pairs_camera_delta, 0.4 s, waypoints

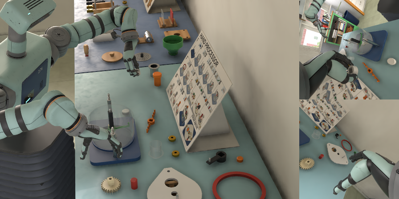R -136 153 1335, 4 84 54, 99 -10 8, 81, tips 13 -10 103, 18 89 104, 3 89 105. L -50 -105 1785, 38 79 47, 20 -57 80, 22, tips 12 -21 104, 20 -56 105, 5 -55 106. Base. Camera 1082, -4 -84 -55

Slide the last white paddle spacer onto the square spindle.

R: position x=+0 y=+0 z=+0 rotation rx=+0.1 ry=+0.0 rz=-0.1 thumb thumb_x=+0 thumb_y=+0 thumb_z=+0 | L: position x=-59 y=+54 z=-90 rotation rx=+0.1 ry=+22.2 rz=+9.9 grip=-15 thumb thumb_x=+0 thumb_y=-13 thumb_z=-3 index index_x=-1 index_y=+6 index_z=-2 middle middle_x=-1 middle_y=+6 middle_z=-2 | base forward=+0 left=+0 turn_left=+0.0
